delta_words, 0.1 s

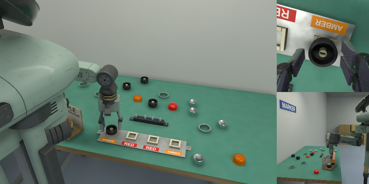R -112 663 794, 0 100 0, -100 0 0, 60. Base. Camera 716, 0 52 85, 100 -1 0

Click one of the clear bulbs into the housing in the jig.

R right 5 up 21 away 4 ccw 10
